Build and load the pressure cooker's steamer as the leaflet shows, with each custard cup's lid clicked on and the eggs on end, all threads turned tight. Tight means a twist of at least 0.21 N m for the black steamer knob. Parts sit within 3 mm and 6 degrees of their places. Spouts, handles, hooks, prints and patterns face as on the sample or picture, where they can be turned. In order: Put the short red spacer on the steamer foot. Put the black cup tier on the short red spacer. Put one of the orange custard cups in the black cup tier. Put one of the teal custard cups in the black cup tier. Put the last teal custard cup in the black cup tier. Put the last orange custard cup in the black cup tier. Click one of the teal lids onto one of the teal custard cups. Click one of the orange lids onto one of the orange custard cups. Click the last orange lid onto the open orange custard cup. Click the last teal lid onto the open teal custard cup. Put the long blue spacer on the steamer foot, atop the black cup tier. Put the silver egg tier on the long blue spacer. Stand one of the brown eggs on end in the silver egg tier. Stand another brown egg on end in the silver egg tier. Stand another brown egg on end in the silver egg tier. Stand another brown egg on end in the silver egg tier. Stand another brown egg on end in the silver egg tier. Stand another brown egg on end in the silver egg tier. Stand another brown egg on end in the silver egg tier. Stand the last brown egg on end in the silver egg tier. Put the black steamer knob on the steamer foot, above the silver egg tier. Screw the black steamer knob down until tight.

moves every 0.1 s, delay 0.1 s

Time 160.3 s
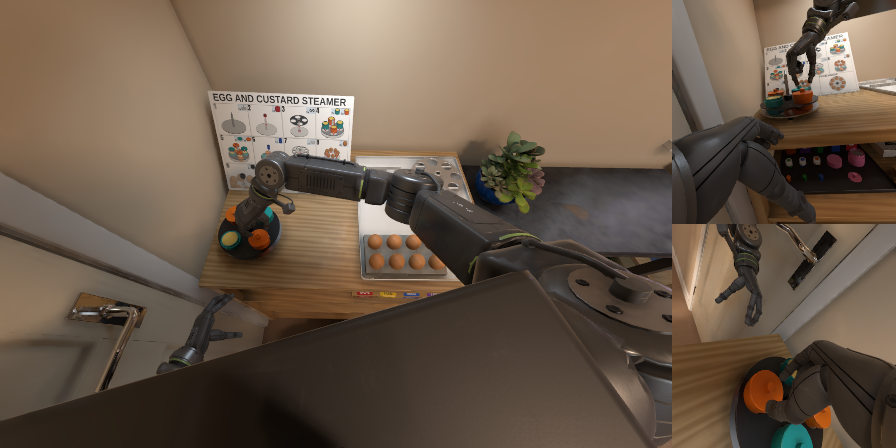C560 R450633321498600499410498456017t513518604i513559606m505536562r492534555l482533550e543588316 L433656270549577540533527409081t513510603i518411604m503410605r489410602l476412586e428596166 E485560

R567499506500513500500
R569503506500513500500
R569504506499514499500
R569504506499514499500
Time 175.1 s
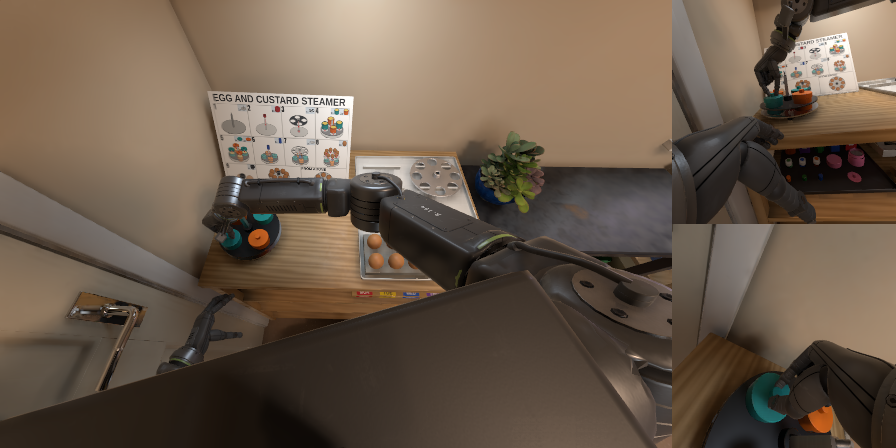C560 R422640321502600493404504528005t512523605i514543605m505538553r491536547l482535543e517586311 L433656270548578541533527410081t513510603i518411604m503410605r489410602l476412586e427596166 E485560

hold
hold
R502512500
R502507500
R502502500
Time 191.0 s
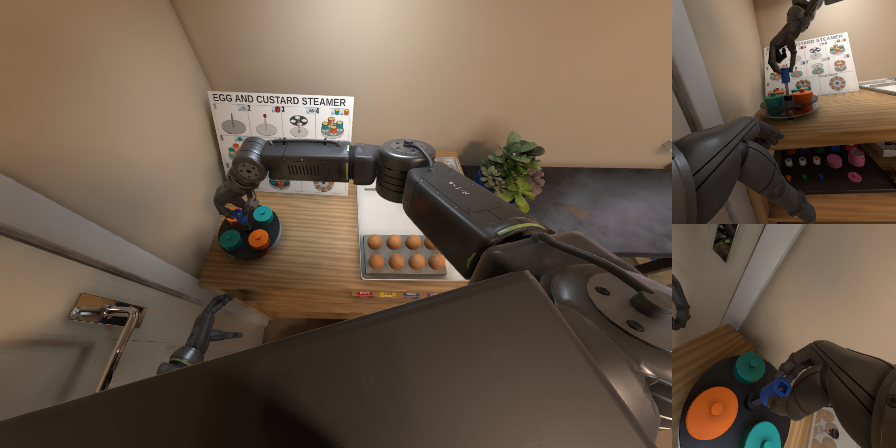C560 R434629329500600499400500497020t512523604i519554606m505556605r491536547l482535543e530577319 L433656270548578540533527409081t513510603i518411604m503410605r489410602l476412586e428596166 E485560

R501518499
R502511499t501508498i500495499m500496499
R502505499t500503500i500498500m500499500
Rt500499500i500501500m500501500
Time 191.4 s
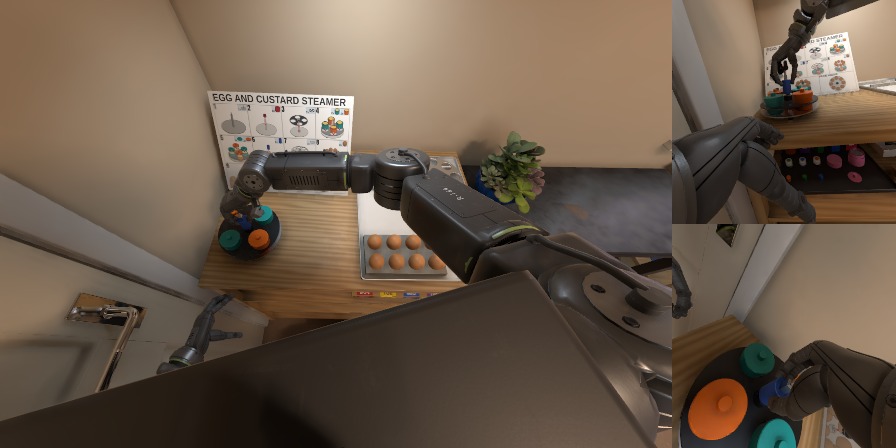C560 R434635329500600499400500497020t512522604i520555606m505556605r491536547l482535543e529579318 L433656270548578540533527409081t513510603i518411604m503410605r489410602l476412586e428595165 E485560

Rt500499500i499501500m500501500
Rt500498500i499502500m500502500
R501499499t500498500i500502500m500502500
Rt500495500i500507500m500506500r500499501l500500501
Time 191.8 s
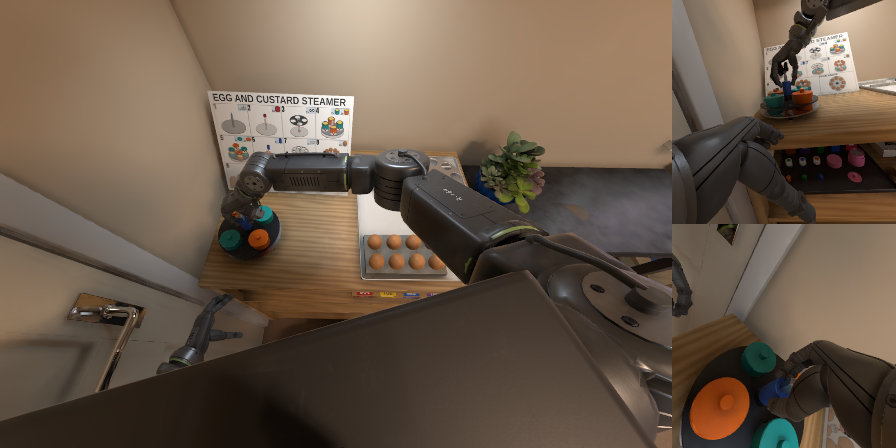C560 R434635329500600500400500496025t512520605i519557606m505559605r491536547l482535543e529579318 L433656270548578540533527409081t513510603i518411604m503410605r489410602l476412586e428595166 E485560

Rt501494500i500508500m500506500r500498503l500499503
Rm500504500r500499505
Ri501502499l501498504
Rr500500502l500500503
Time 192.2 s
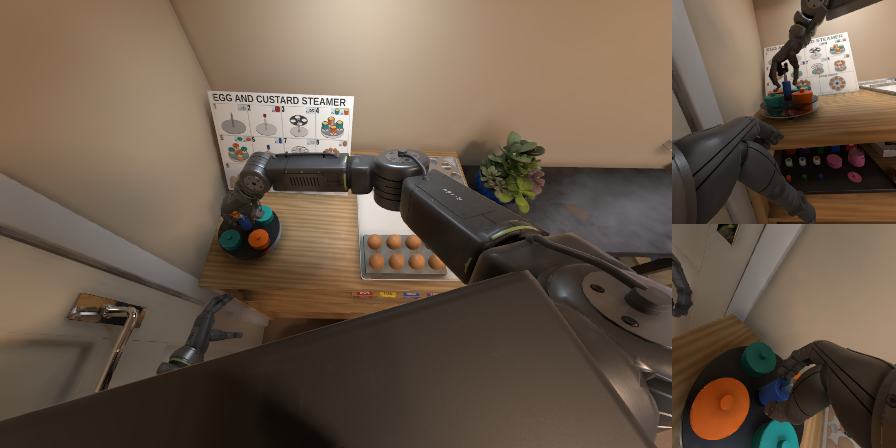C560 R434635329500600500400500497037t513515605i519564606m505565605r491534551l482534546e529579318 L433656270548578540533527409081t513510603i518411604m503410605r489410602l476412586e428595166 E485560

Rr500500502
Rl500500501
Rr500500502
Rl501500501
Rr500500502
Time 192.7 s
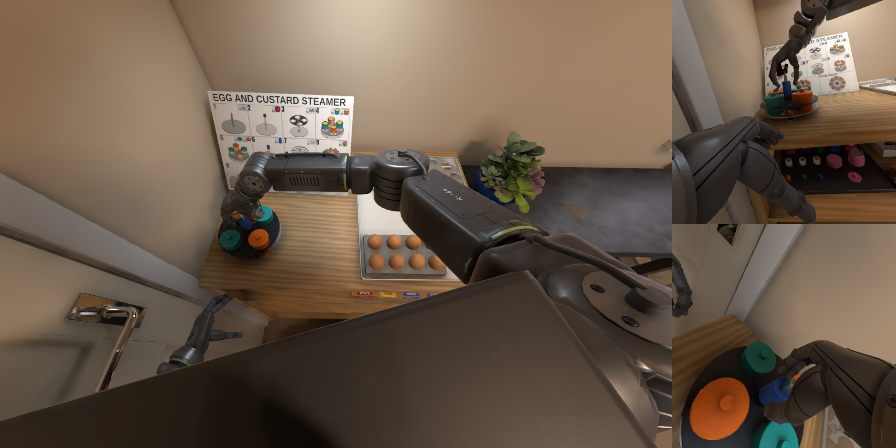C560 R434635329500600500400500496037t513514605i520564605m505565605r491534555l482533550e529579318 L433656270548578540533527409081t513510603i518411604m503410605r489410602l476412586e428595166 E485560

Rl500500501
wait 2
R501489499l501499500
R501477499
R502460500
R506450501500501500500t500499500i500501500m500501500
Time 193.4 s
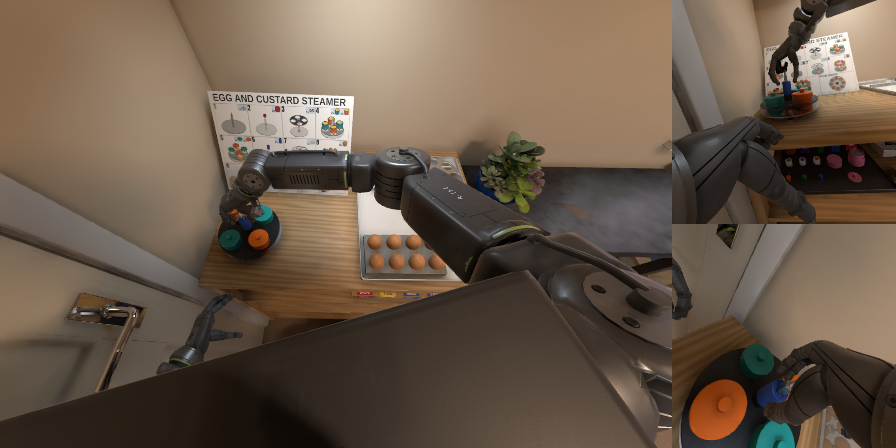C560 R434631329500600500400500496037t513514605i520564605m505565605r491534555l482533550e530576319 L433656270548578540533527409081t513510603i518411604m503410605r489410602l476412586e428595166 E485560

R522453507500503500500
R539463513500505500500e538480514
R554482519500507500500t500499500
R561496521499508500500
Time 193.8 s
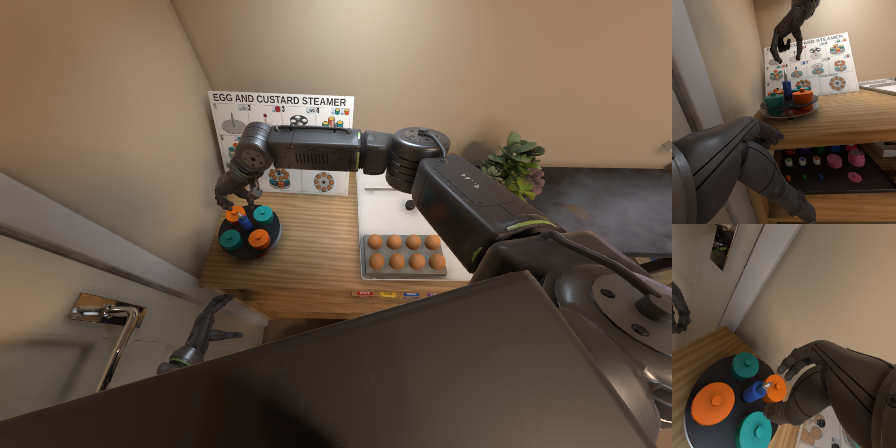C560 R445615333500600500400500502039t513514605i520565605m505565605r491534555l482533550e542569324 L433656270548578541533527409081t513510603i518411604m503410605r489410602l476412586e428595166 E485560

R564505522499509500500
R565509522499509500500
R565510522500509500500
R564510522500508499500e555498489
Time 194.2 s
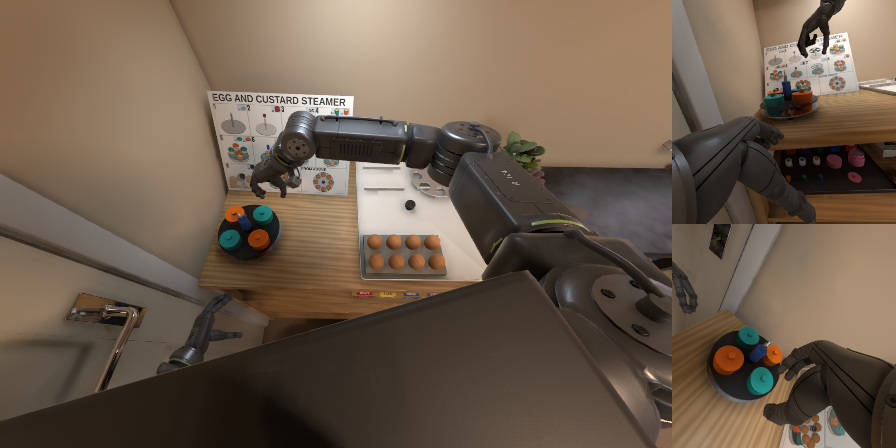C560 R464617340499600500401499511039t513513605i520565605m505565605r491534555l482533550e562571323 L433656270548578540533527409081t513510603i518411604m503410605r489410602l476412586e428595165 E485560

R564510522500508499500e551496487
R564510522500509499500e548495485
R564510522500509500500
R563509523500509500500
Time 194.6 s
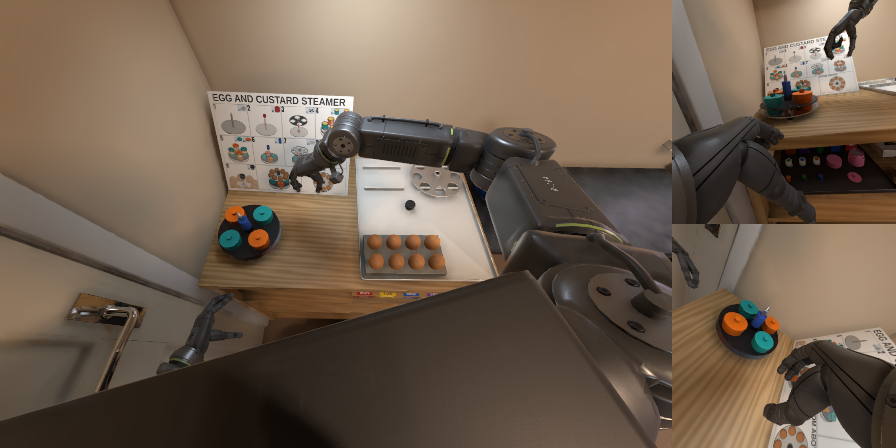C560 R486621348499600500402500522040t513513605i520565605m505565605r491534555l482533550e580569317 L433656270548578540533527409081t513510603i518411604m503410605r489410602l476412586e427596166 E485560

R563509522500509500500
R563509522500509499500
R563509522500508499500
R563509522500508499500
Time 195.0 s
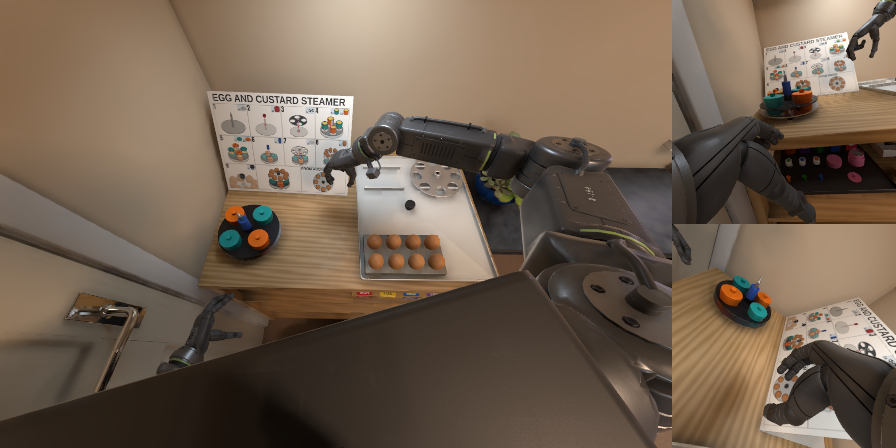C560 R508624356499600500405499532040t513513605i520565605m505565605r491534555l482533550e593568310 L433656270548578540533527409081t513510603i518411604m503410605r489410602l476412586e427595166 E485560

R563509522500509500500e525492482
R563509522500509500500
R563509522500509500500
R563509522500509499500
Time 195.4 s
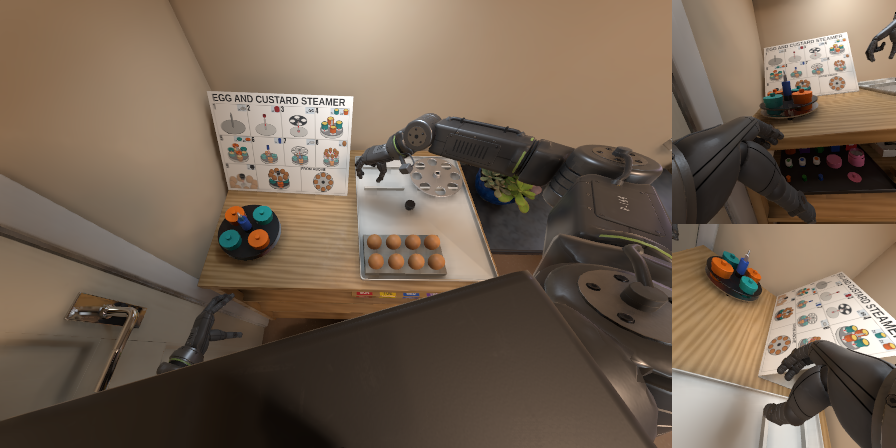C560 R530628365499600500409499542040t513513605i520565605m505565605r491534555l482533550e601566303 L433656270548578540533527409081t513510603i518411604m503410605r489410602l476412586e427596166 E485560

R563509522500509499500
R563509522500509499500
R562509522500509500500
R562509522500509500500
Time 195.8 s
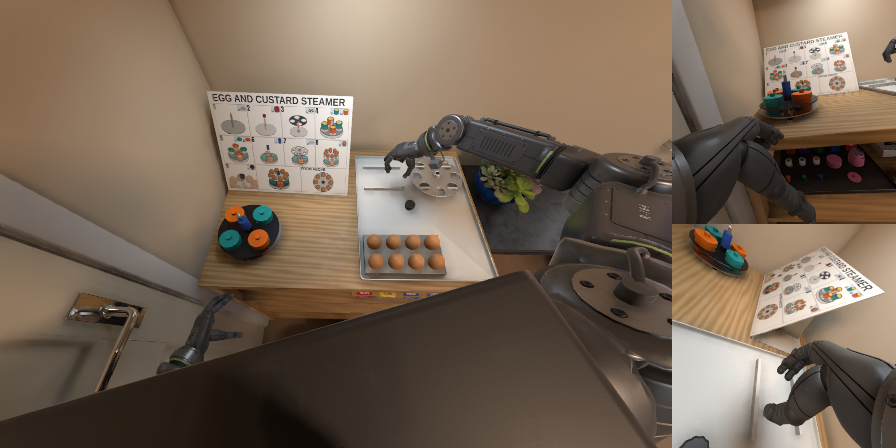C560 R552631373500600499414500551040t513513605i520565605m505565605r491534555l482533550e605567299 L433656270548578540533527409081t513510603i518411604m503410605r489410602l476412586e427596166 E485560

R562508522501509499500
R562509522501508499500
R558508520501508499500e493505506
R552508518500507499500e488505511
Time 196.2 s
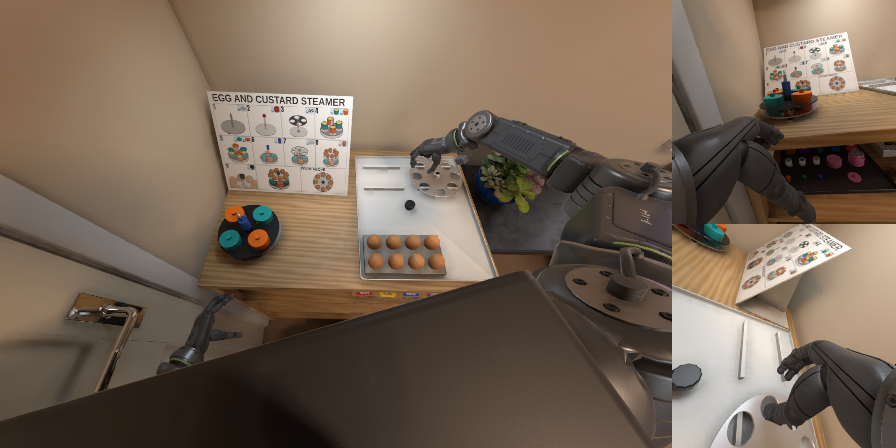C560 R576635382499600500421500561040t513513605i520565605m505565605r491534555l482533550e604569300 L433656270548578540533527409081t513510603i518411604m503410605r489410602l476412586e427596166 E485560

R540508514500506499500
R529509510500504499500
R516509506
R506508502
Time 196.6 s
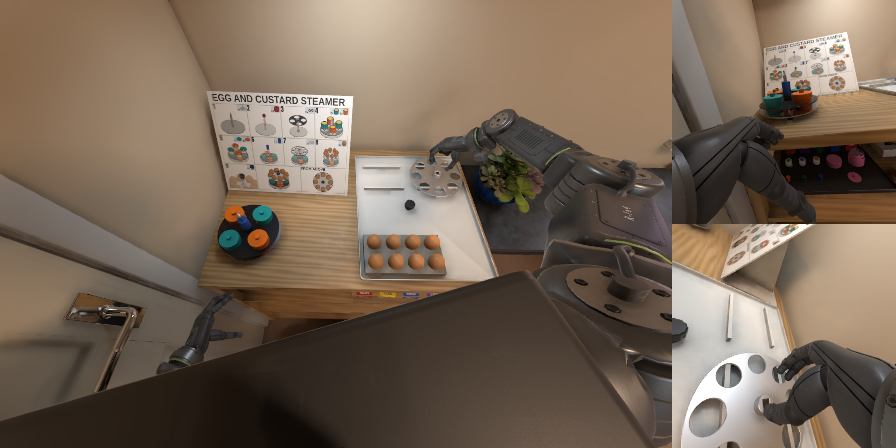C560 R589638386500600500424500565040t513513605i520565605m505565605r491534555l482533550e599571304 L433655270548578540533527409081t513510603i518411604m503410605r489410602l476412586e427595166 E485560

R501505500
hold
hold
hold
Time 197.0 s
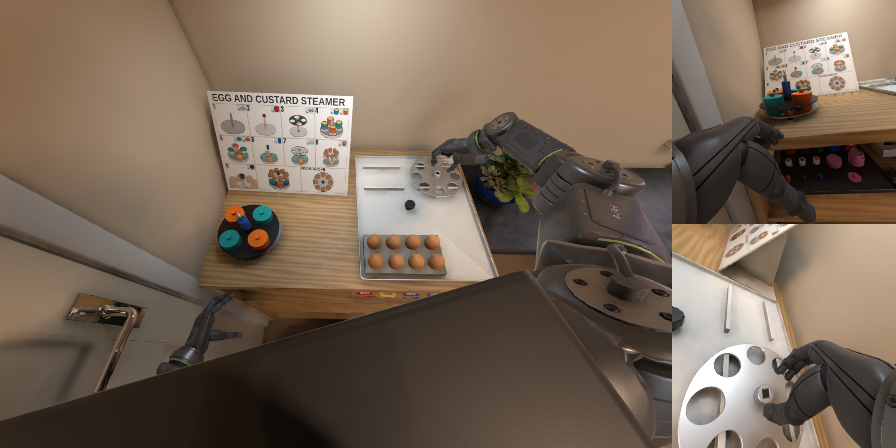C560 R589640386500600500424500565040t513513605i520565605m505565605r491534555l482533550e598572304 L433655270548578540533527409081t513510603i518411604m503410605r489410602l476412586e427595166 E485560

hold
hold
R498498499
hold
R498498498
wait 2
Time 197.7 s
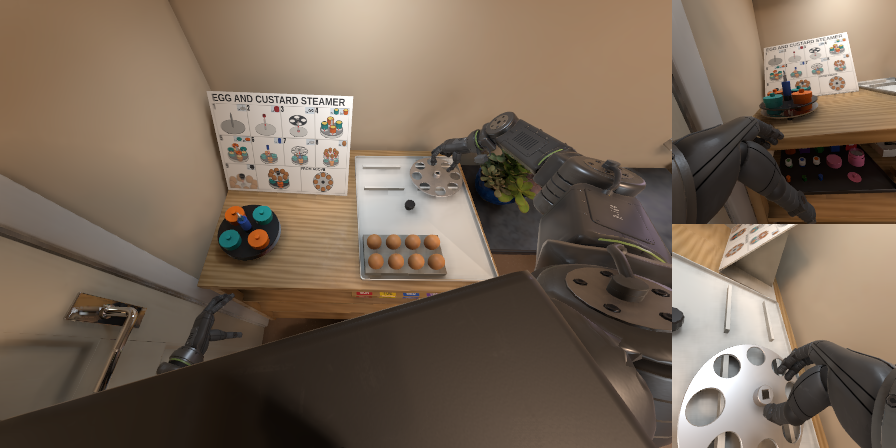C560 R589639386500600500424500565040t513513605i520565605m505565605r491534555l482533550e598572304 L433655270548578540533527409081t513510603i518411604m503410605r489410602l476412586e427595166 E485560

hold
R500507499
R501515498
R501520498
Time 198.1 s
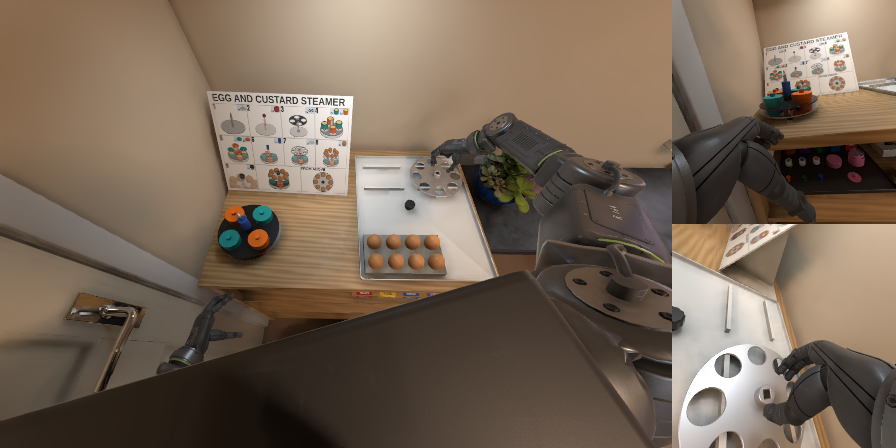C560 R589642386500600500424500565040t513513605i520565605m505565605r491534555l482533550e597573304 L433655270548578540533527409081t513510603i518411604m503410605r489410602l476412586e427595166 E485560

R500520499t500503500i500498500m500497500
R500516499t500505500i500495500m500495500
R499511499t500505500m500495500
Rt500505500i500496500m500495500
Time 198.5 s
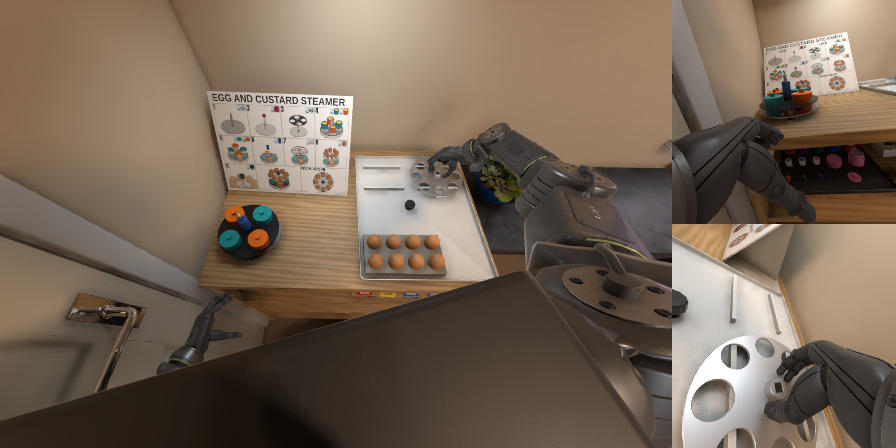C560 R589648386500600500424500565031t513517605i520561605m505561605r491534555l482533550e593577306 L433655270548578540533527409081t513510603i518411604m503410605r489410602l476412586e427595165 E485560

Rt500505500i500496500m500495500
Rt500505500i500496500m500495500
Rt500505500i500496500m500494500
R500499499t500502500i500496500m500500499
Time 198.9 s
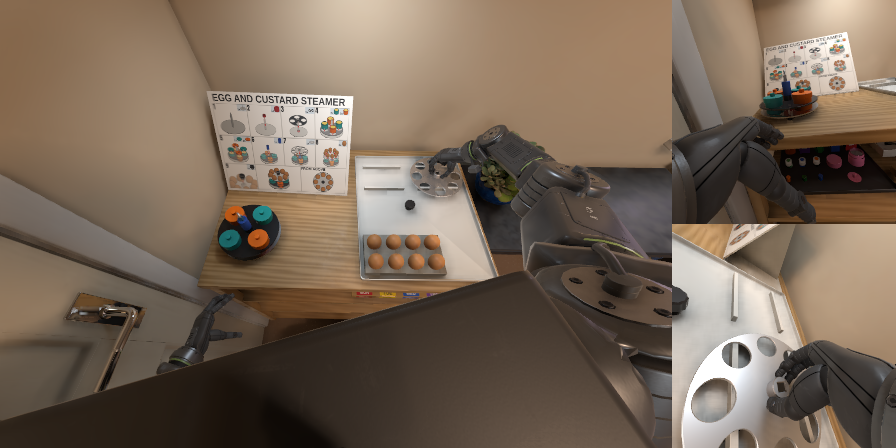C560 R589649386500600500424500565022t513521605i520556605m505556606r491534555l482533550e593577306 L433655270548578540533527409081t513510603i518411604m503410605r489410602l476412586e427595166 E485560

Rt500503499i499499500m500498499
Rt501511497i499497499m500495498r500500499l500500499
R500497499t501514496i499495499m500493498r500500497l500500498
R498490496l501500498
R494480492i499494498m500492497r500500498l501500498
R485472480t501514496i499493498r500500498l501501498
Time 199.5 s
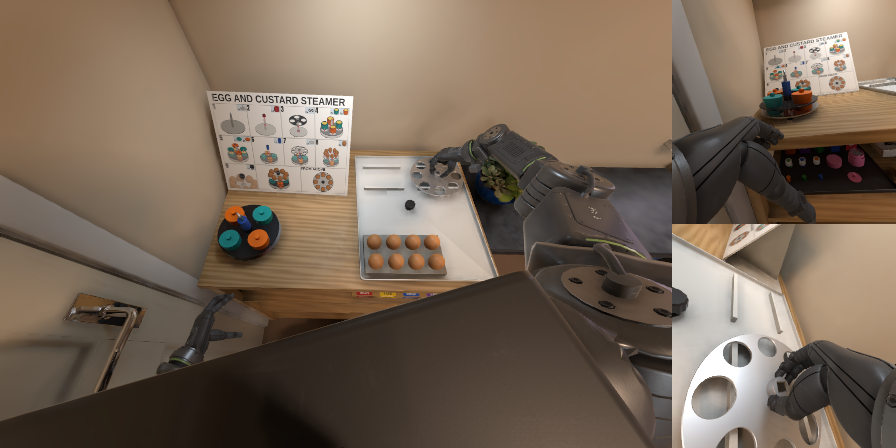C560 R588646385500600500424501565020t513523604i520556605m505556605r492534553l483533548e596575304 L433655270548578540533527409081t513510603i518411604m503410605r489410602l476412586e427595165 E485560

R475467467t501515496i499492498m500491497r500500498l500500498
R464468457t501517495i499492498r500500498l500500498
R456470453m500491497r500500498l500500498
R449474456500499501500t501518494r500500498e523473476
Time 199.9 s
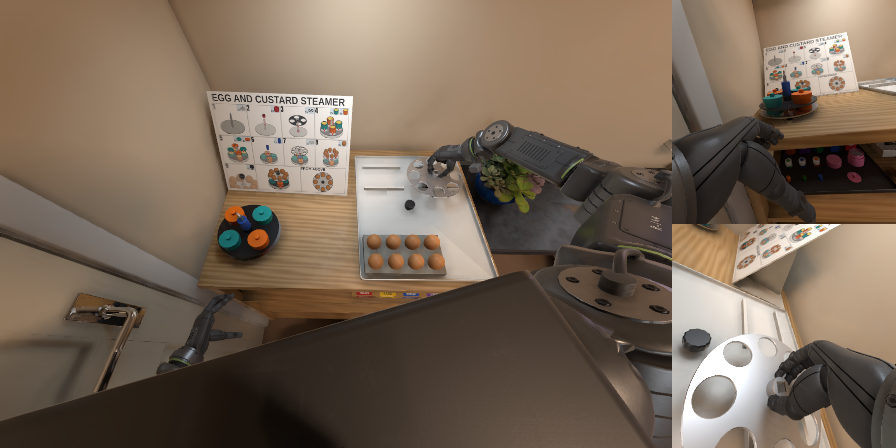C560 R578636373501600500424501565020t513523604i520556605m505555606r492534550l482533545e611565292 L433655270548578540533527409081t513510603i518411604m503410605r489410602l476412586e427595166 E485560

R445478460r500501498e514480485
R441481466e506488494
R438484470t501517495m500490496r500501498l500501499e501495500
R436486474500499501500
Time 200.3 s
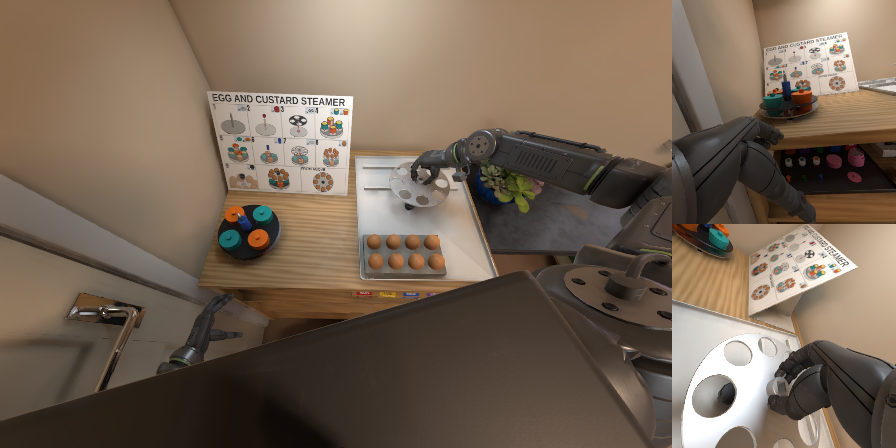C560 R558629361501600500424500565019t513524604i520556605m505555606r492535548l482533544e614560288 L433656270548578540533527409081t513510603i518411604m503410605r489410602l476412586e427596166 E485560

R434487477
R433489480
R433490482
R433492483
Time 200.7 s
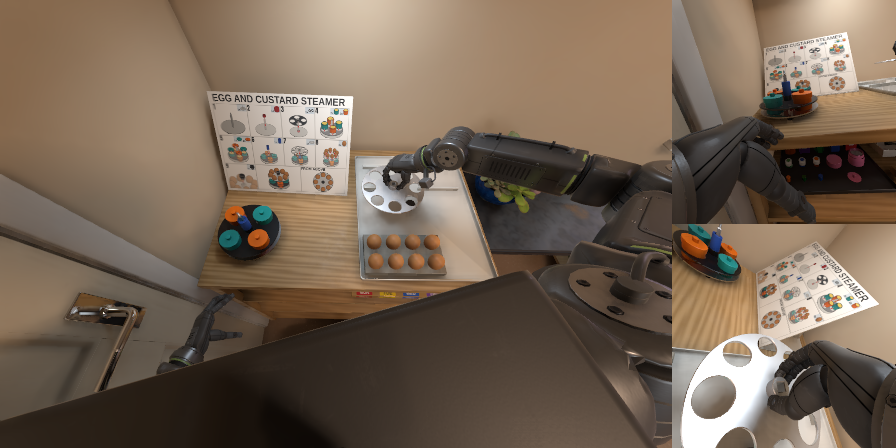C560 R535626354501600500423500564020t513523604i520556605m506555606r492535547l482534543e610563294 L433656270548578540533527409081t513510603i518411604m503410605r489410602l476412586e427595166 E485560

R433492484
R433492484500499501500e466518530
R433491484e462516531
R434491483
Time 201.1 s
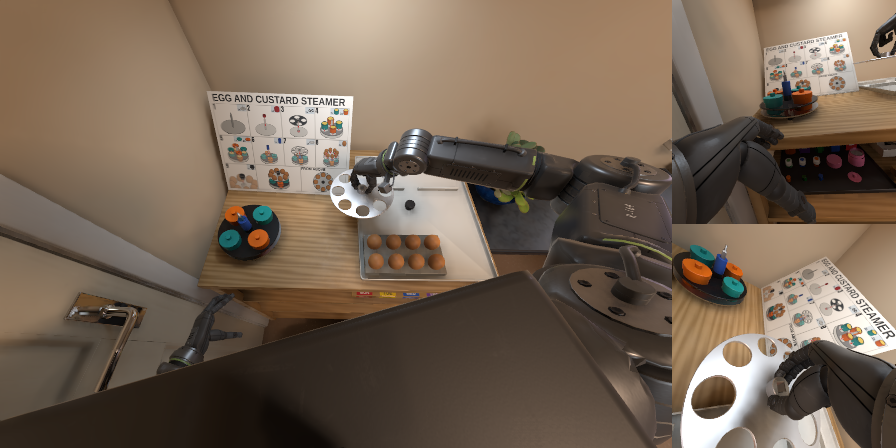C560 R512623348500600500423500564020t513523604i520556605m506555606r492535547l482534543e598570305 L433656270548578540533527409081t513510603i518411604m503410605r489410602l476412586e427595166 E485560

R434491483
R434491483
R434492483
R433492482
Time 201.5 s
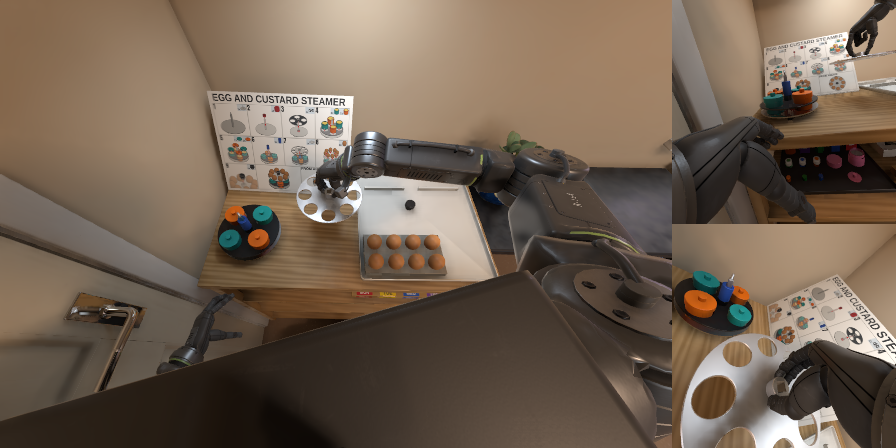C560 R486621342500600500423500563020t513523604i520556605m506555606r492535547l482534543e581576314 L433655270548578540533527409081t513510603i518411604m503410605r489410602l476412586e427595165 E485560

R434492483e439508519
R434492483e437503516
R434491483e436502511
R434491483500499501500e435502506
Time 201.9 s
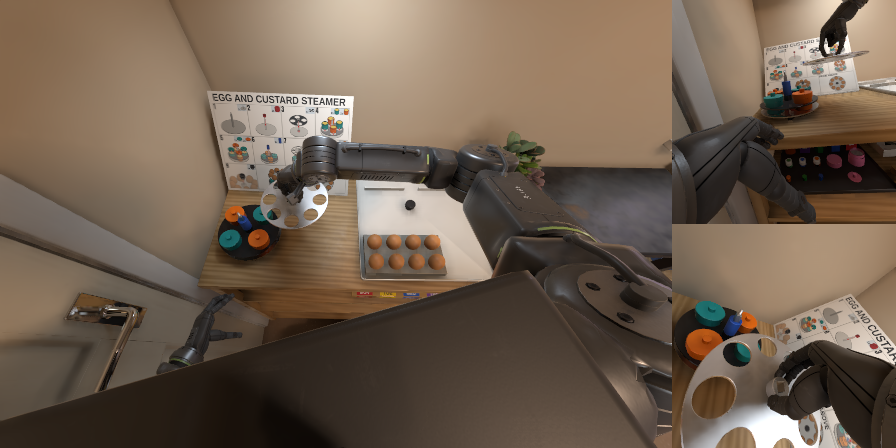C560 R465619337500600499423501563020t513523604i520556605m506555606r492535547l482534543e559578320 L433656270548578540533527409081t513510603i518411604m503410605r489410602l476412586e427595166 E485560

R435492483e435500502
R439493484e439489502
R445494485e444487499
R455497488e454490496
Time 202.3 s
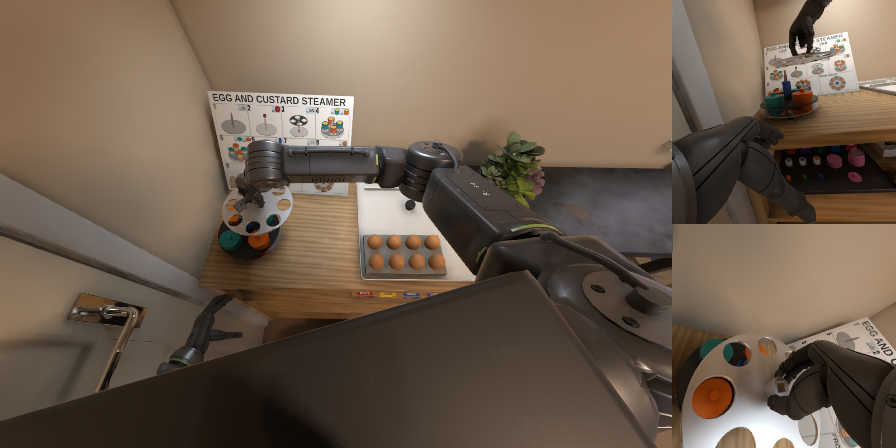C560 R443617332500600499422501563020t513523604i520556605m506555606r492535547l482534543e538576321 L433656270548578540533527409081t513510603i518411604m503410605r489410602l476412586e428595166 E485560

R467500491e466496494
R480504495
R490504497
R497503499
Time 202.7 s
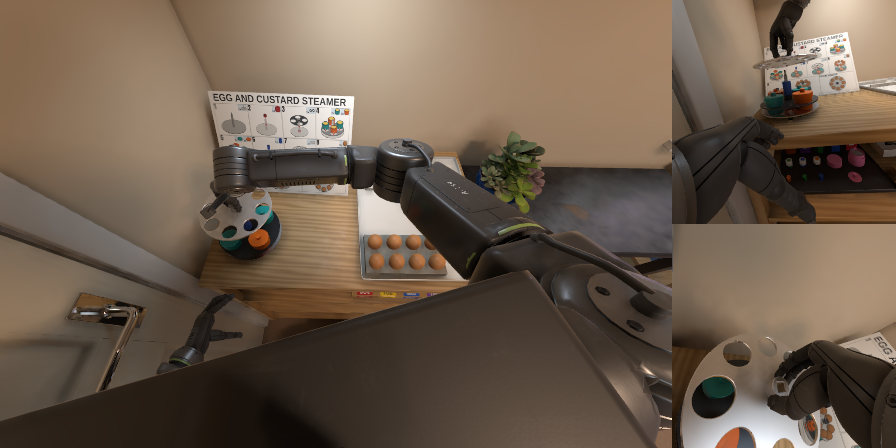C560 R434618330500600499422500563020t513523604i520556605m506555606r492535547l482534543e528575319 L433656270548578540533527409081t513510603i518411604m503410605r489410602l476412586e428595166 E485560

R500501499
hold
R501499499501500500500
hold
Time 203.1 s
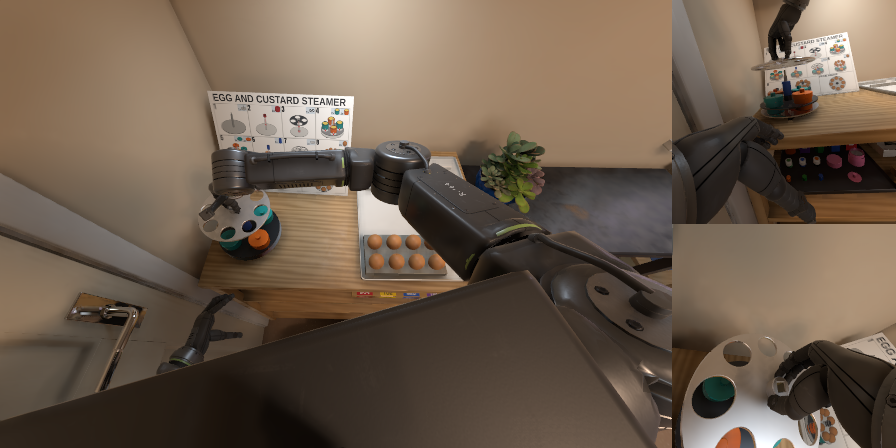C560 R433618329500600500422500563020t513523604i520556605m506555606r492535547l482534543e528576319 L433656270548578540533527409081t513510603i518411604m503410605r489410602l476412586e428595166 E485560

hold
R502505500501499500500
R502511500501498501500
R502516500
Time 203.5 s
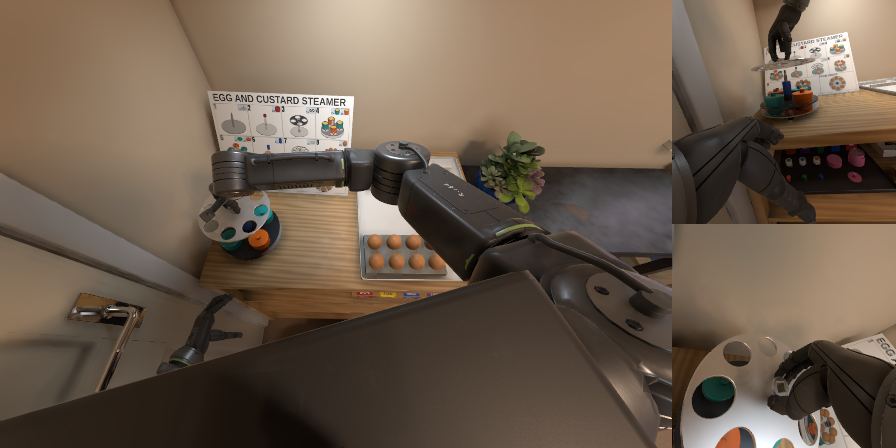C560 R433621330499600501421499562020t513523604i520556605m506555606r492535547l482534543e528576319 L433656270548578540533527409081t513510603i518411604m503410605r489410602l476412586e428595166 E485560

R502517499
R501517499
R501517499
R501514499
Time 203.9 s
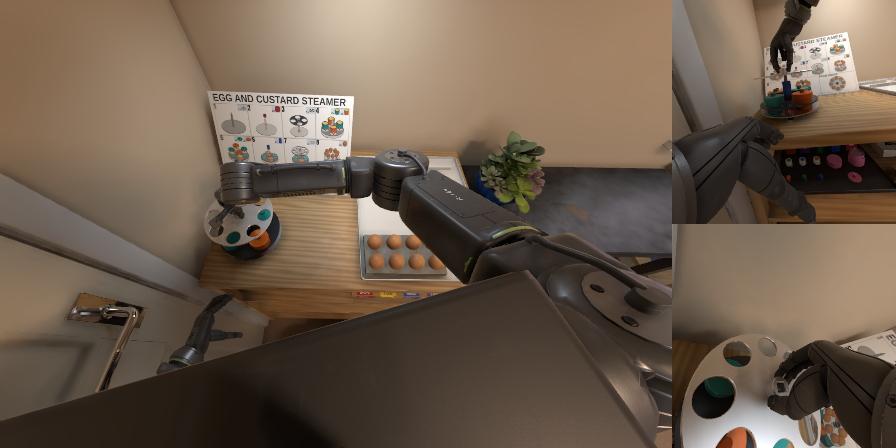C560 R433627330499600501421499561020t512523604i520556605m506555606r492535547l482534543e528580317 L433656270548578540533527409081t513510603i518411604m503410605r489410602l476412586e427595166 E485560

R501511499t502513496i499494498m499493497r500501500l500501500
Rt501505499i500498499m500498499
Rt500499500i500501500m500501500r500499500l500499500
Ri500502500m501502500r500499500l500499500
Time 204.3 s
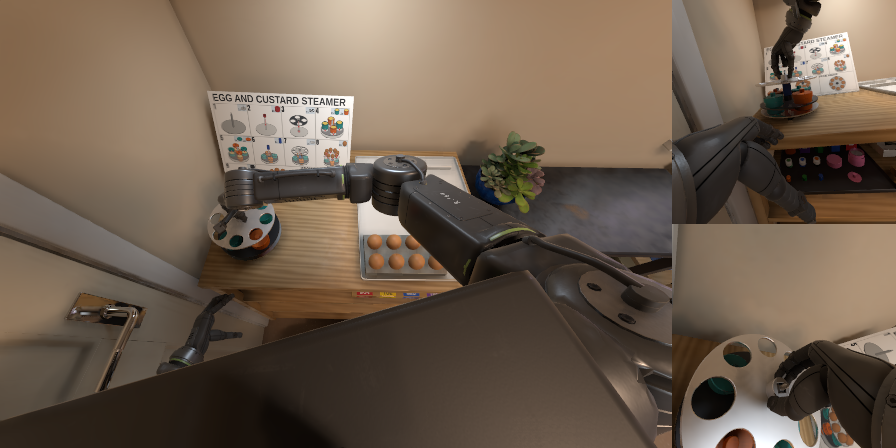C560 R433630330499600501421499561023t512521605i521556605m505556606r492535548l482534543e528581317 L433656270548578540533527409081t513510603i518411604m503410605r489410602l476412586e428595166 E485560

Rt500499500i500503500m500502500
Rt500499500i500503500m500502500
Rt500495500i500506500m500506500r500500501l500500501
Rt500493500i500506501m500507500r500498502
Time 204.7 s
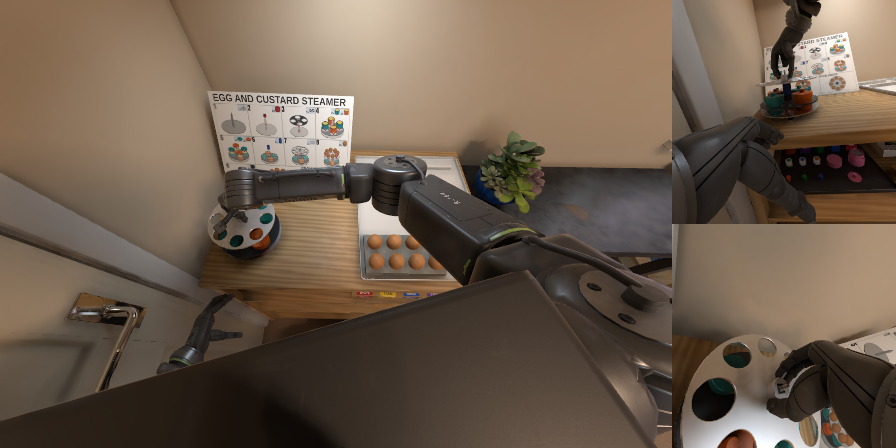C560 R433629330499600501421499561028t512519605i520560605m506559606r492534548l481534543e528581317 L433656270548578540533527409081t513510603i518411604m503410605r489410602l476412586e428595166 E485560

Rt500495500r500499505l501499504
Ri499502500r500500504
Rr500500503
Rr500500502l500500501
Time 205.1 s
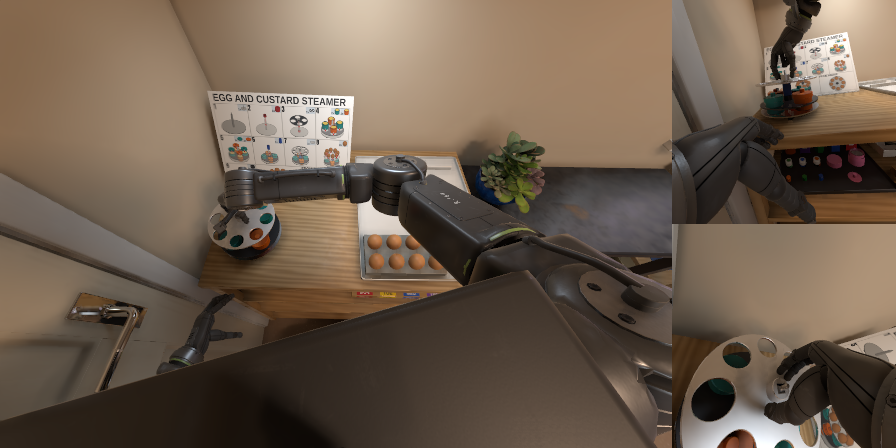C560 R433629330499600501421499561038t512514605i520564605m506565606r492533553l482533547e528581317 L433656270548578540533527409081t513510603i518411604m503410605r489410602l476412586e428595166 E485560

Rl500500501
Rr500500502l500500501
R501498499l500500501
R501490499l500500501
R503481499t500498500i500502500m500502500r500501501l500500502
R515472500t500492500i500508500m500507500e513484511
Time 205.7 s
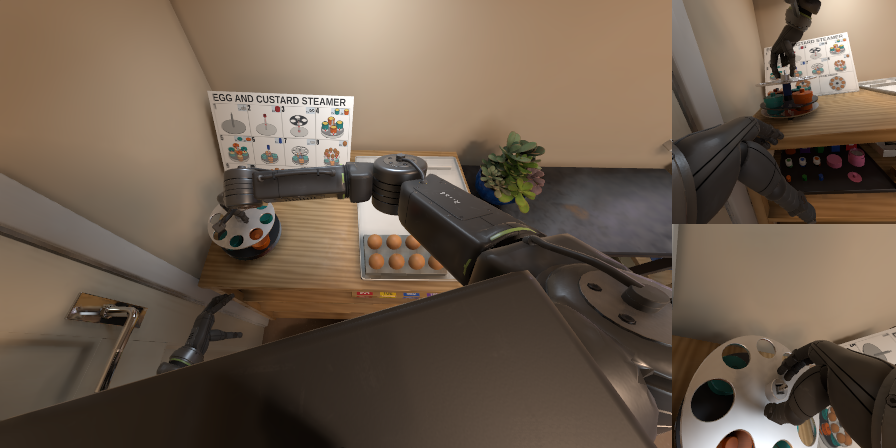C560 R434627330499600501421499561039t512514605i520565605m506565606r492533555l482533549e529580317 L433656270548578540533527409081t513510603i518411604m503410605r489410602l476412586e428595166 E485560

R529469501500499500500e528484514
R546477502500498500500
R557489502
R564500502500498499500
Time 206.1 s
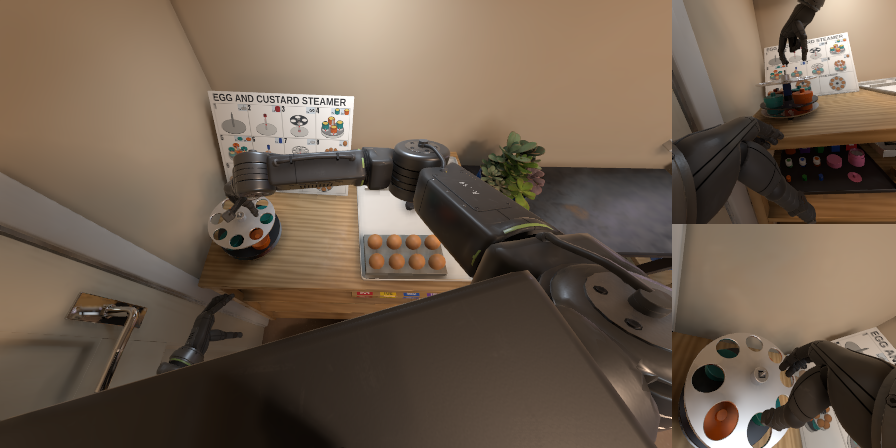C560 R447619330499600501420498560053t512506605i520572605m506571606r492534556l482533550e542576322 L433656270548578540533527409081t513510603i518411604m503410605r489410602l476412586e428595166 E485560

R565505502500498499500
R566507502499497499500e565496496
R565507502
R566507501499497499500
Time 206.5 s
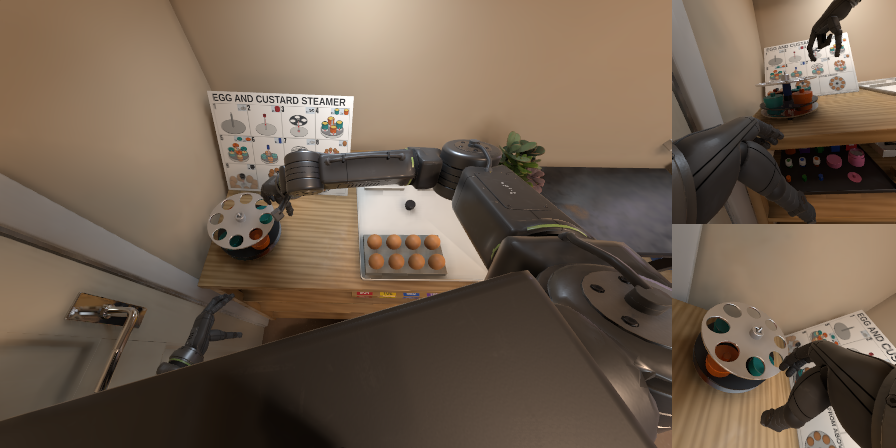C560 R469621331499600501419498558053t512506605i520572605m506571606r492534556l482533550e564576320 L433656270548578540533527409081t513510603i518411604m503410605r489410602l476412586e427595166 E485560

R566508500
R565508499499497499500
R565509497
R564510495499497499500
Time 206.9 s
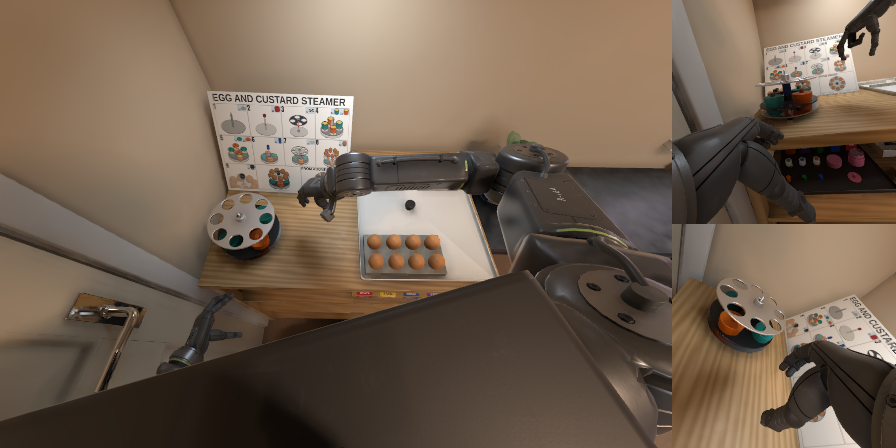C560 R494624331499600501417499555053t512506605i520572605m506571606r492534556l482533550e586573313 L433656270548578540533527409081t513510603i518411604m503410605r489410602l476412586e427595166 E485560

R564511491e555482466
R562513486500497500500e551479463
R558514481500498500500e547481460
R551516477
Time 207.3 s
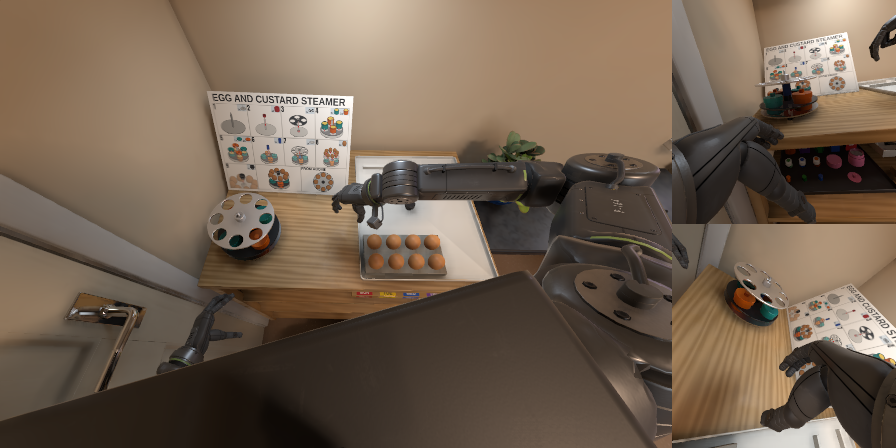C560 R512628328499600501415499553053t512506605i520572605m506571606r492534556l482533550e604567300 L433656270548578540533527409081t513510603i518411604m503410605r489410602l476412586e427595166 E485560

R543516476499498499500
R532516479
R523514485
R513512491
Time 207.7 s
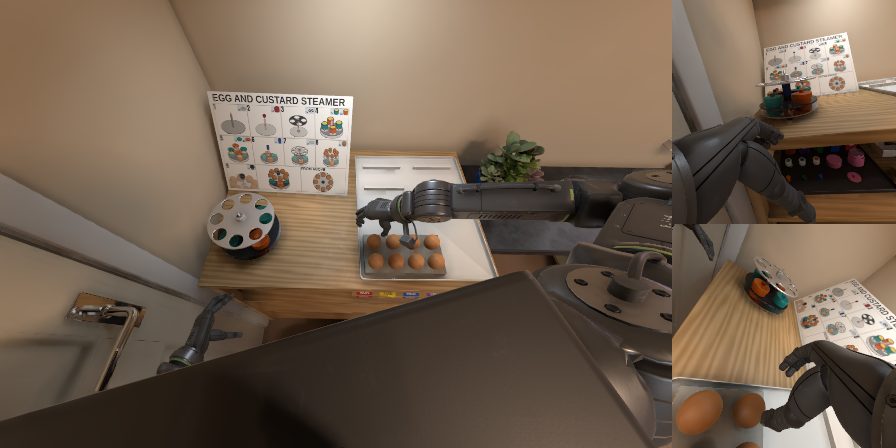C560 R525633321500600500414500552053t512506605i520572605m506571606r492534556l482533550e613564290 L433656270548578541533527409081t513510603i518411604m503410605r489410602l476412586e427596166 E485560

R507509495
hold
hold
hold
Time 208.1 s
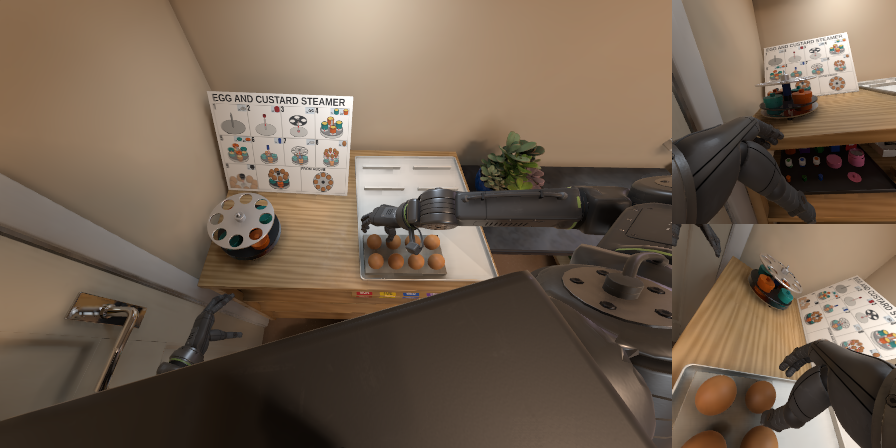C560 R527636319500600500414500552053t512506605i520572605m506571606r492534556l482533550e614563289 L433656270548578540533527409081t513510603i518411604m503410605r489410602l476412586e427595166 E485560

hold
hold
hold
R500501500
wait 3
R500509499
